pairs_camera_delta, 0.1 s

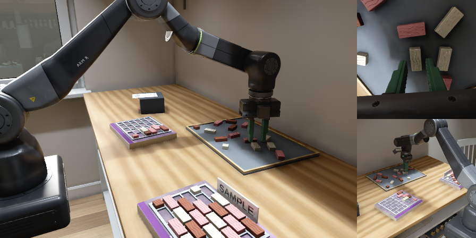R 244 57 821, 2 94 33, 100 -4 4, 28. Base. Camera 370, -2 -95 -32

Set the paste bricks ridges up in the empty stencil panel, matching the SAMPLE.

position x=+0 y=+5 z=+3 | base forward=+0 left=+0 turn_left=+0.0
